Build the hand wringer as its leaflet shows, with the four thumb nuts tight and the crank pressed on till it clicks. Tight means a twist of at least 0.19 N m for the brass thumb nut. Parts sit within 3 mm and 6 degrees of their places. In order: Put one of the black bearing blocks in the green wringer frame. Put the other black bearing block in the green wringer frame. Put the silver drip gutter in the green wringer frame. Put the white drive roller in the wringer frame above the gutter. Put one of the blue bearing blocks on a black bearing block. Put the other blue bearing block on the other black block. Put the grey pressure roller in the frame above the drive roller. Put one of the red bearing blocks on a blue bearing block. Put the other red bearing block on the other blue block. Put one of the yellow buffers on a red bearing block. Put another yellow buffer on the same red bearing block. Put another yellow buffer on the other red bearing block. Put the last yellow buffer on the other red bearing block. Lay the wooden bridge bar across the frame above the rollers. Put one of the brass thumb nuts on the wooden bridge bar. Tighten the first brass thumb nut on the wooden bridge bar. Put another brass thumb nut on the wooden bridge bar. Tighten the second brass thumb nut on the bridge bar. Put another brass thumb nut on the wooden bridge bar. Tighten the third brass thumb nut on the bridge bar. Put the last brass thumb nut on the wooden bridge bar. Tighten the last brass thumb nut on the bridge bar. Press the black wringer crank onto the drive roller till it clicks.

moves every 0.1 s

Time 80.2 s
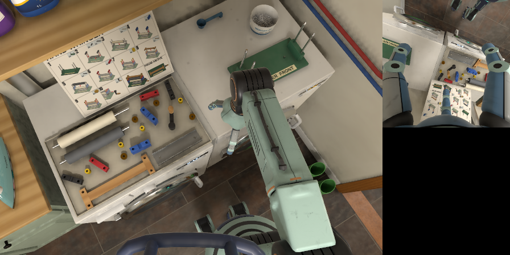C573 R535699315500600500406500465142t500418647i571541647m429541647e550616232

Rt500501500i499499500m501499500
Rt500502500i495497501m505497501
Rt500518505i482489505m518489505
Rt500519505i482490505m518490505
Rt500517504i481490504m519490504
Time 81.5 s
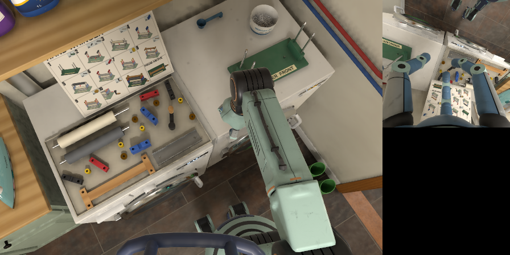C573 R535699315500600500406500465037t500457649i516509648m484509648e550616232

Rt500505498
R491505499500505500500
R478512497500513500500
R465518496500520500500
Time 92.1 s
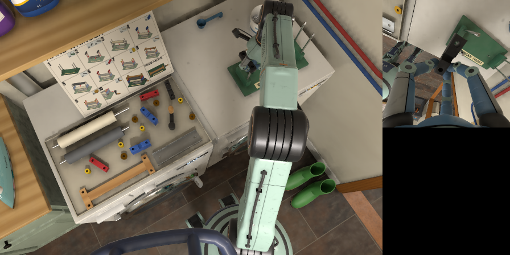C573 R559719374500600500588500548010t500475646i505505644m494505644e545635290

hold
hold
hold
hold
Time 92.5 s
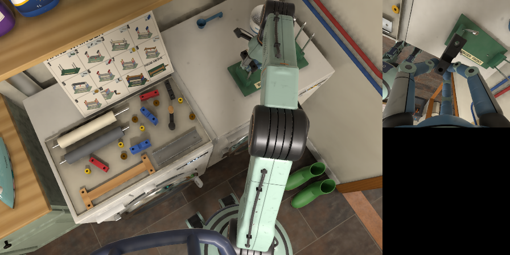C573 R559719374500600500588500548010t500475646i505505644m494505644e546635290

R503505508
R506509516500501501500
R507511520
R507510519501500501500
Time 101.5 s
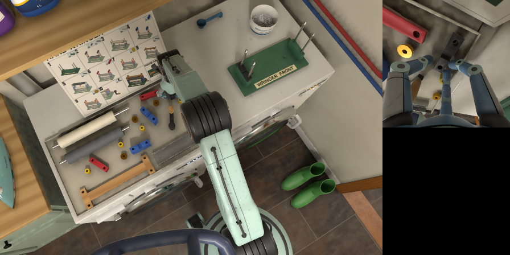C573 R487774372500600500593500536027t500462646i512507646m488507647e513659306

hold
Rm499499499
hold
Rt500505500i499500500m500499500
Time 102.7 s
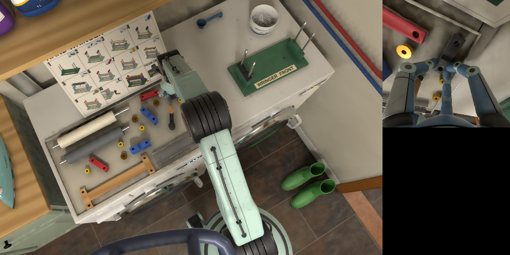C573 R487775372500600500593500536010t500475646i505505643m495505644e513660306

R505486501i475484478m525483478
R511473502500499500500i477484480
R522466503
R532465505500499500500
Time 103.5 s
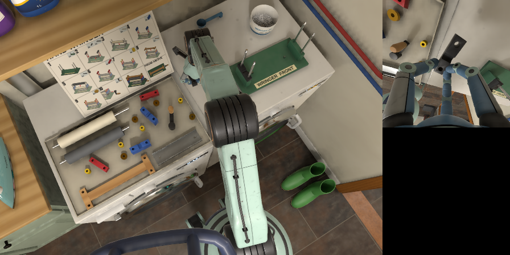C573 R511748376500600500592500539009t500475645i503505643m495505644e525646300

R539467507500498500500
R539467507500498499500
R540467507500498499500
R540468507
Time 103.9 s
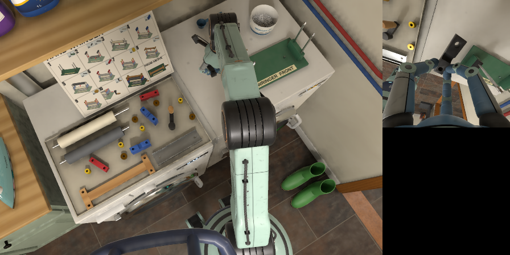C573 R529734379500600501591500542009t500475645i502505643m495505644e533642297

R541469508499499500500
R541472508499498499500
R544478508500498499500
R547484508
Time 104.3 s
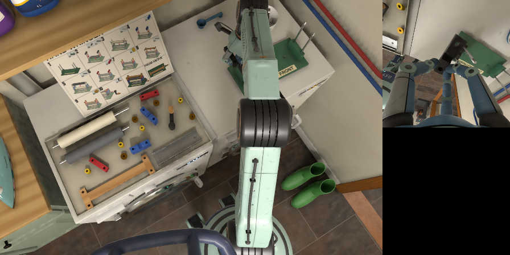C573 R545724382500600500590500544009t500475645i503505643m495505644e541641297

R549490509500499500500
R547496509500498500500
R539499507500498499500
R529500505
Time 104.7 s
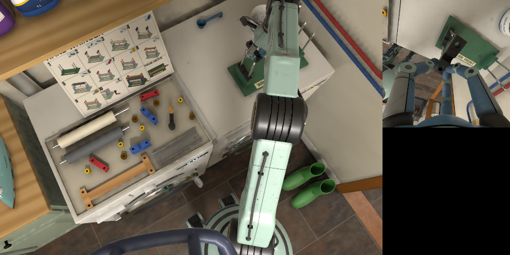C573 R566721386500600500589500546009t500475645i502505643m495505644e549644301

R515500503
R505500501
hold
hold
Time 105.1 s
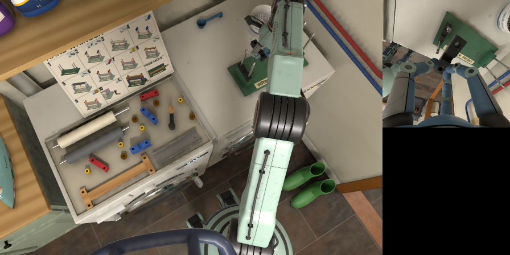C573 R569721386500600500589500546009t500475645i502505643m495505644e551646302

B500499500
B500496500
B499491500
B499486500
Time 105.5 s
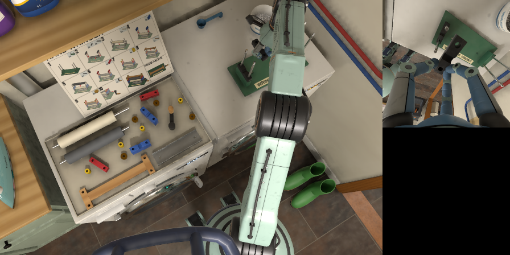C573 R570721387501600500589499546009t500475645i502505643m495505644e552645302

B499481500
B499478500
B499474500
B499471500
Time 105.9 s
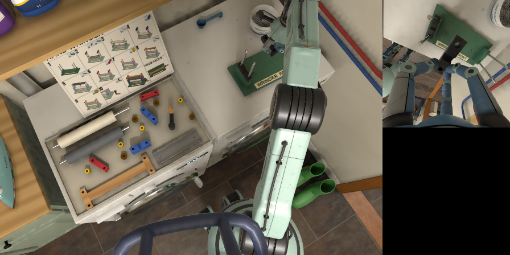C573 R580721392501600500589499546009t500475645i502505643m495505644e561645307

B499468499
B498466499
B498464500
B498463500
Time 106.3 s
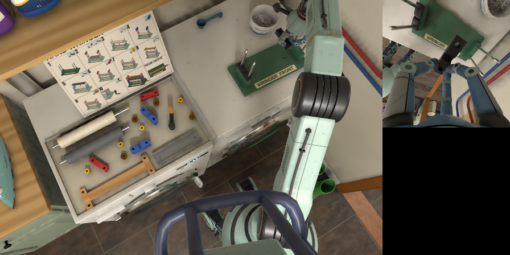C573 R593721399501600500589499546009t500475645i502505643m495505644e574645314

B499463500
B499463500
B498463500
B498464500
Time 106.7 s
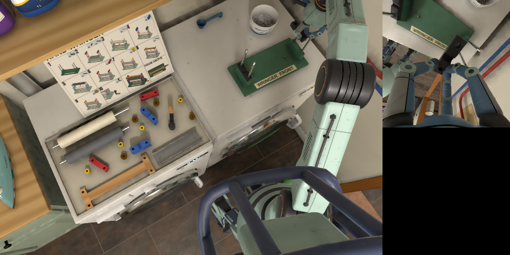C573 R608721407501600500589499546009t500475645i502505643m495505644e588645321

B499467500
B499470500
B499473500
B499476500
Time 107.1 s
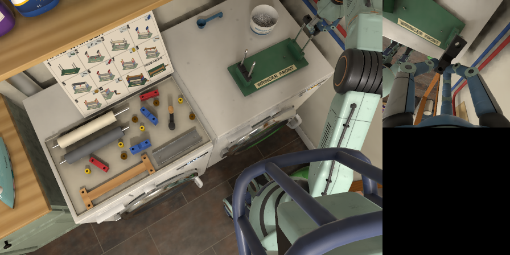C573 R619721413501600500589500546009t500475645i502505643m495505644e600645328

R500500499 B499479500
B499484500
B499488500
B499493500
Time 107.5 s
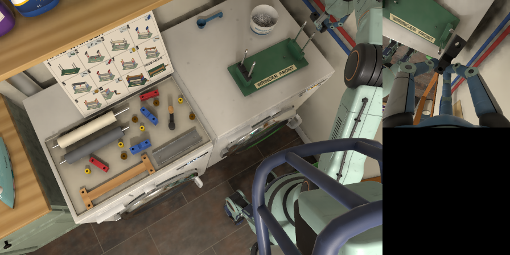C573 R625721416500600500589500546009t500475645i502505643m495505644e607645331

hold
hold
hold
hold
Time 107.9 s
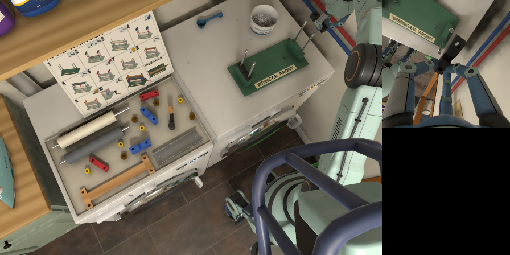C573 R625721416501600500589499546009t500475645i502505643m495505644e607645331

hold
R501504502
R501508503
R501506502
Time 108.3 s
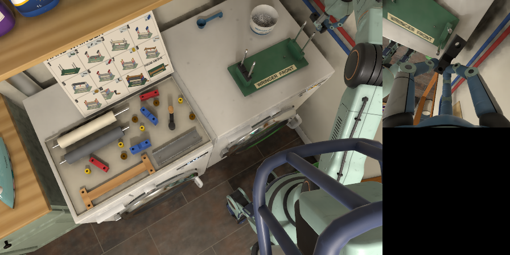C573 R626723416501600500589500546009t500475645i502505643m495505644e608646332

hold
hold
hold
hold
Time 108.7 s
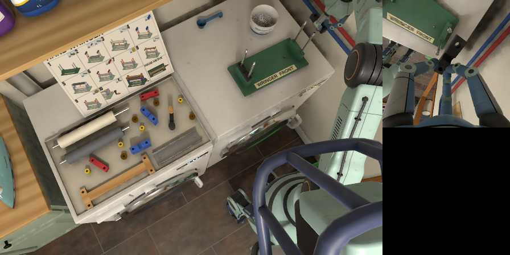C573 R626723416501600500589499546009t500475645i502505643m495505644e608647332

R496502501500498501500
R491503501500497502500
R490504500500497503500
R492503500500497503500
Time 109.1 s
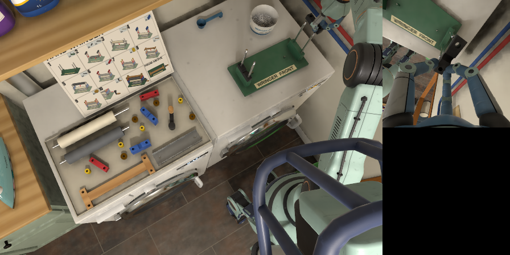C573 R623724417498600500587502549009t500475645i502505643m495505644e607647332

R495504501
R497504501
R498504500
R499504499
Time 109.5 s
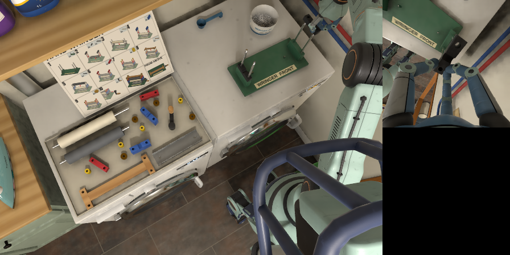C573 R621726417497600500586503550009t500475645i502505643m495505644e607647333

R500505500
R500505500
R500507500
R500509500
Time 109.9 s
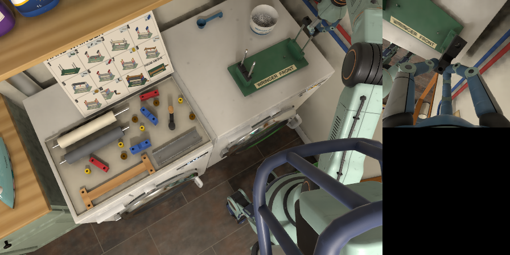C573 R621728417497600500586503550009t500475645i502505643m495505644e607647333

R500510500
R500509500
R500505500
hold
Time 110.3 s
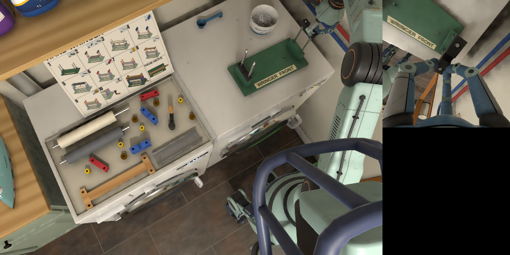C573 R621732417497600500586503550009t500475645i502505643m495505644e607648334

R500500500t500524488
hold
R500501500t500522489i480484481m524484479
R500504499503499502500t500520491i483486485m521486483
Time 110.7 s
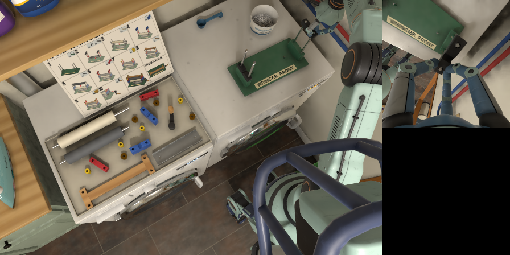C573 R621733417496600500586503551009t500475645i502505643m495505644e607648334

R500508499507499504500t500518492i485487487m519487485
R501511498509500505500t500517493i486488488m518488486
R501512498510500505500t500516493i487489489m516488487
R501514499511500506500t500515494i488489490m516489488
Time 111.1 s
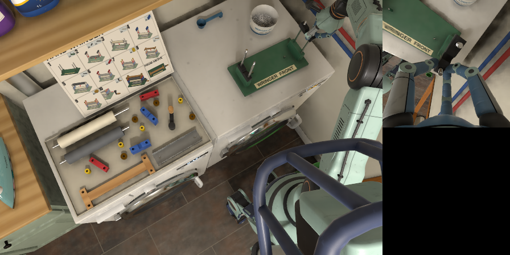C573 R621737417489598514586502552009t500475646i503505643m495505644e608644330

R501514499511500506500m515489489
R501515498512500506500t500515494i488490491m515490489
R500515498512500506500i489490491
R501516499511501506500t500515494m514490490
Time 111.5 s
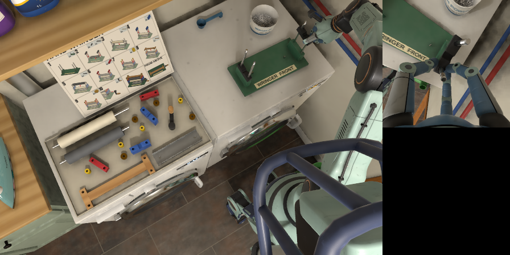C573 R621743416481594529585501552009t500474646i503505643m495505644e610641326

R501517499510501506500t500514494
R500518499510500505500
R500518499509500504500
R500520499m514491490
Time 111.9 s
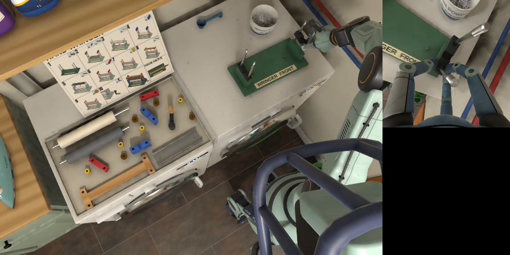C573 R621752416474587542586500551009t500474646i504505643m495504644e612641326

R500520500i489491491
R500518500
R500516500498500499500i488491491
R499512501497500498500
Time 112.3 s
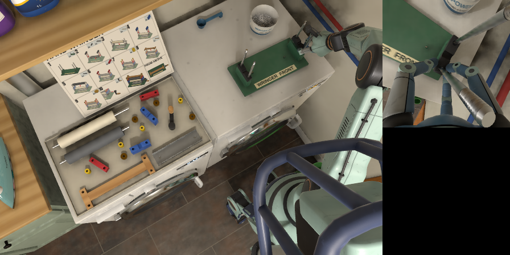C573 R621759416475588541586501551009t500474646i504505643m495505644e613645330

R499509501497500498500
R500504500498500499500
hold
R500501500
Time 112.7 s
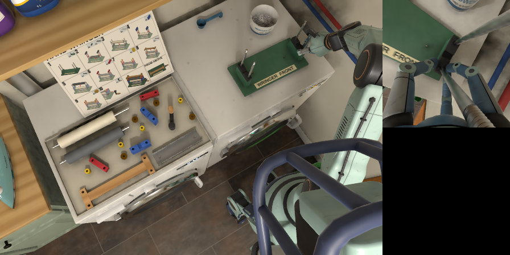C573 R621760416476589539586501551009t500474646i504505643m495505644e613646331

hold
Rt500495499i508502503m496502500
Rt500493499m495503501
Rt500493499i509502504
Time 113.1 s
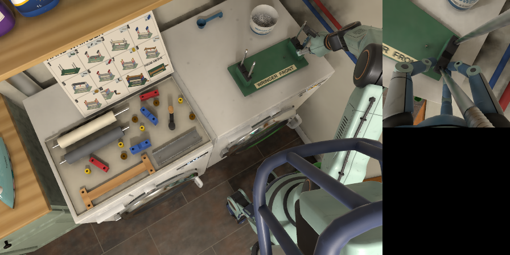C573 R621761416476589539586501551016t500470645i508506645m493506644e613646331

Rt500490500i510502503m494503501
Rt500492501i505501502m496502501
Rt500495501i500499500m498501501
Rt500499501i497499499
Rm500499501
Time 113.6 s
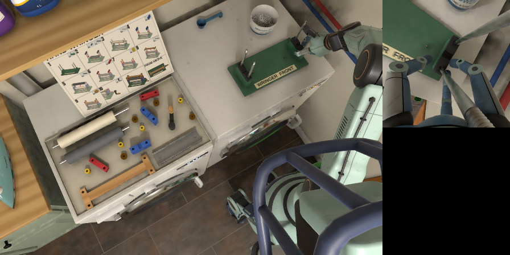C573 R621761416476589539586501551030t500461646i514507647m488509646e613646331

Ri498500499
hold
hold
R501488500
R502475501
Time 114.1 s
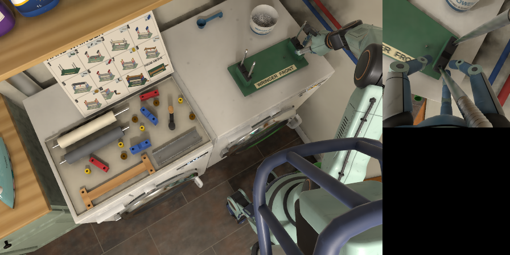C573 R621757416476589539586501551029t500461646i513507647m488508646e613645330

R502465501
R501459500499500500500m500499500
R500455500
R499456500
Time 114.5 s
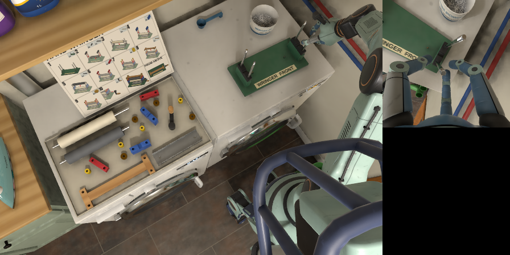C573 R622742416477589538586501551029t500461646i513507647m488507646e611639323

R500458500
R500465500
R500479501
hold
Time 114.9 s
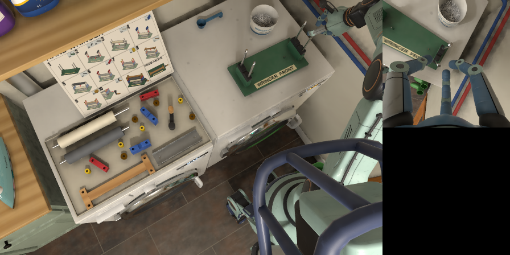C573 R622727416477589538586501551028t500461646i513507647m488507646e610634318

R500499501
R500500500
R498500498500499499500t500506500i512507500m487508500
R486499490500496498500t500494500i526515500m473516500
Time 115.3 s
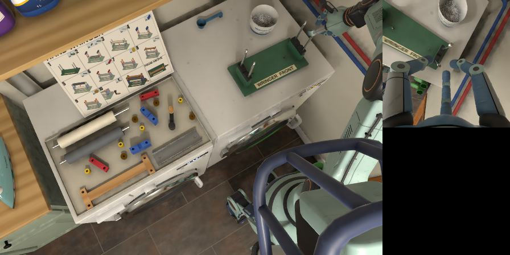C573 R622727416477590538586501552031t500462646i514508647m486508646e610634318

R473497481500492496500t500488500i529516500m471517500
R462496473500489494500
R457496469499488493500i510506499
R455496467499487493500m496502500
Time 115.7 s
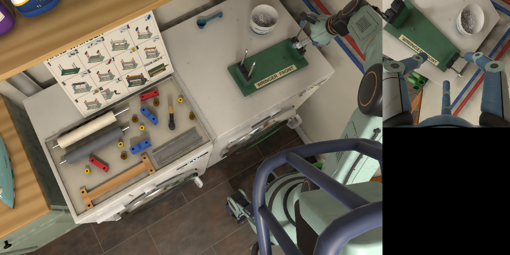C573 R604725404479592534575493565081t500451646i542524647m458525646e602628309

R455496467499487493500
R455496467498487494500
R455496467498487494500
R456496468498487494500
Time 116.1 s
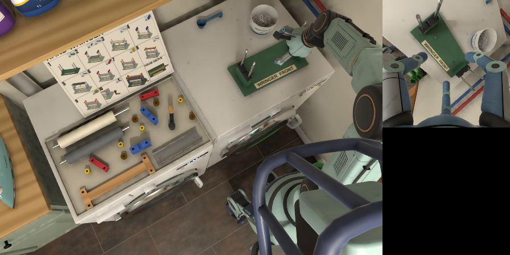C573 R587724391482594530562487577083t500450646i543525646m457525647e595622296

R456496468498487494500
R456496468498487495500
R455496467498486495500
R455498467498486495500
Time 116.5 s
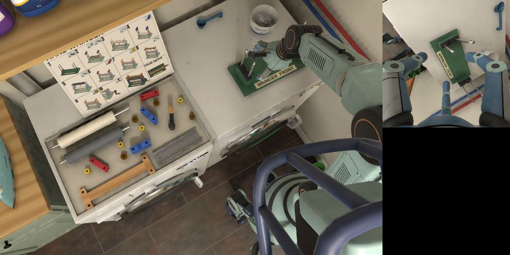C573 R565722375486596524542483589083t500450646i543525646m457525647e592619286

R455501468498486495500
R455506469497486495500
R456512469497486496500
R457517470497486496500
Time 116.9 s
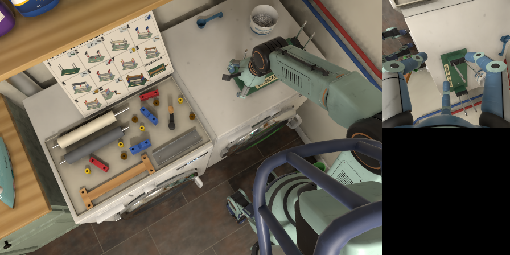C573 R546726361489598519521484596083t500450646i543525646m457525647e589619284

R458521470498486496500
R459523470497486496500
R459524470497486497500
R459524471497486497500
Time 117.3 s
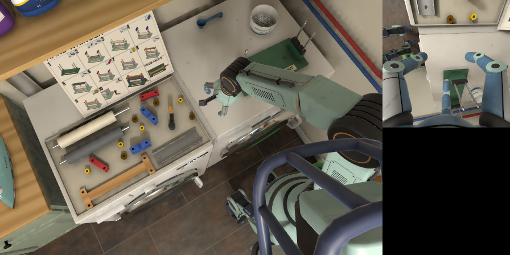C573 R528736348492599514499486599083t500450646i543525646m457525647e582621288

R460524471497487497500
R460524471497487497500
R459524471497486497500
R459524471496485497500
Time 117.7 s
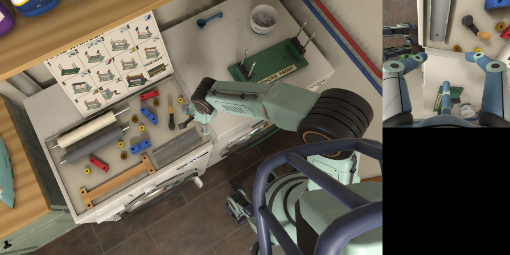C573 R511746335496600508478491597083t500450646i543525646m457525647e570626292

R459524472496486498500
R459524471497486498500
R460523472497486498500
R464522474496488499500
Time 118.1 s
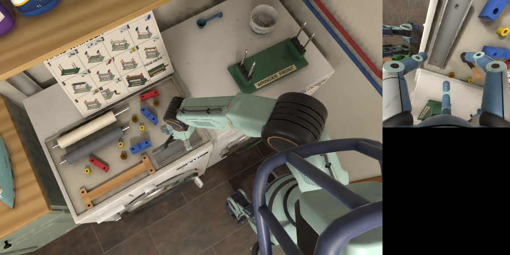C573 R495755323499600504460496592083t500450646i543525646m457525647e554634294

R470521479497490499500
R479519485498493500500
R487516491498496500500
R494509496499498501500
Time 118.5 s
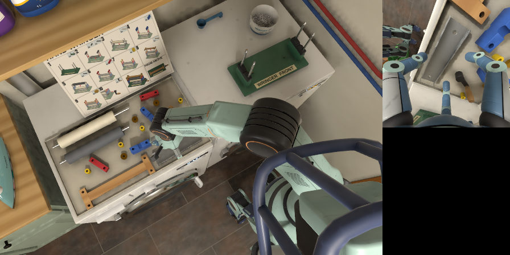C573 R486763316501600500450500587083t500450646i543525646m457525647e545641294

hold
hold
R500500500500500500500
R500500500
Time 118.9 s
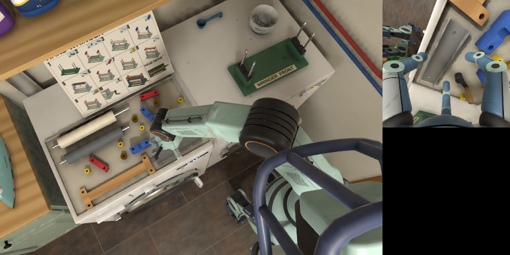C573 R485764316500600500450500586083t500450646i543525646m457525647e544641294

hold
hold
R502509500
R504519500
R504521500
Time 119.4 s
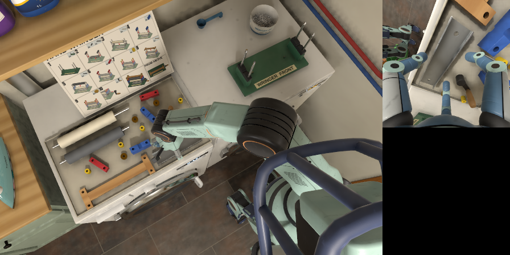C573 R486768316500600500449500586083t500450646i543525646m457525647e543643295

R501518500
R500515500
R500512500
hold
